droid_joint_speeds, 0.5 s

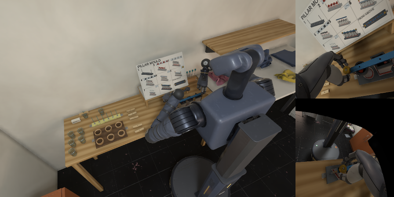R joints 49 40 -51 87 96 -106 -100, 450 -215 158, 0 0 -100, -79 62 0, 28, tips 15 25 125, 24 68 126, 7 68 126, -10 41 60, -21 39 57. L joints 25 22 -49 124 1 -105 61, 447 90 160, 0 0 -100, -98 -18 0, 26, tips 14 -26 124, 24 -67 125, 6 -67 125, -10 -43 56, -22 -42 51. Torso joints 792. Base. Camera -285 487 1097, 66 -20 -72, -37 -93 -8

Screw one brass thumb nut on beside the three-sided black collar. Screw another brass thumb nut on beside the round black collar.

[-0.15, 0.27, 0.06, 0.25, 0.08, 0.59, 0.68, 0.92, 0.001, 0.026, -0.006, -0.001, -0.013, -0.003, -0.002, -0.012, -0.004, 0.000, -0.001, -0.001, -0.001, 0.000, -0.002, 0.06, 0.36, 0.05, 0.04, 0.66, 0.65, -0.69, 0.94, 0.006, -0.049, -0.017, -0.004, 0.024, -0.007, -0.001, 0.022, -0.009, 0.000, 0.003, 0.000, 0.001, 0.002, 0.002, 0.002, 0.000, 0.000, 0.000]
